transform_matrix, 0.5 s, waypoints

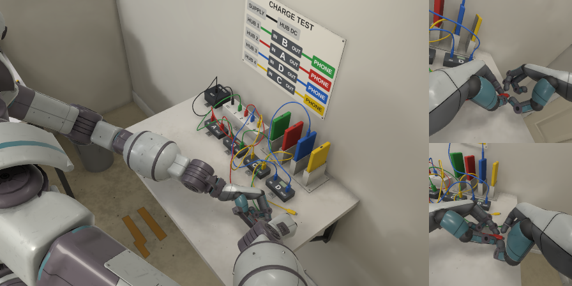R 563 -309 842, 4 34 -94, 99 -13 -1, 10, tips 24 36 133, 26 80 135, 9 54 92. L 566 -280 843, -14 -87 -47, -99 14 3, 0, tips 26 -45 153, 25 -72 155, 9 -55 84. Base. Camera 73 -696 1882, 41 55 -73, 80 -60 0
right matrix: 0.128 0.991 0.039 0.563 0.930 -0.134 0.343 -0.309 0.345 -0.008 -0.939 0.842; gripper: 0.010; thumb: 0.024 0.036 0.133; index: 0.026 0.080 0.135; middle: 0.009 0.054 0.092
left matrix: -0.043 -0.989 -0.140 0.566 -0.470 0.143 -0.871 -0.280 0.881 0.029 -0.472 0.843; gripper: 0.000; thumb: 0.026 -0.045 0.153; index: 0.025 -0.072 0.155; middle: 0.009 -0.055 0.084
base: 0.000 0.000 0.000

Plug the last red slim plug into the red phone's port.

right matrix: 0.124 0.990 0.065 0.558 0.854 -0.140 0.501 -0.354 0.505 -0.007 -0.863 0.881; middle: 0.009 0.054 0.093
left thumb: 0.028 -0.060 0.148; index: 0.027 -0.056 0.149
